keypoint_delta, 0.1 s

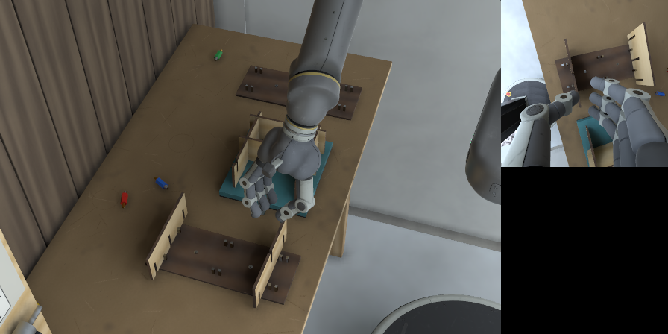R 8 1071 856, -26 94 -20, -81 -10 58, 17, tips 0 -21 176, 30 19 178, 0 19 178, -30 19 178. Base. Camera 2083, -3 74 67, 100 3 0

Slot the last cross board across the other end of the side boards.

R492514470513501495499499489t500500500i500500500m500500500r500500500 B500500500
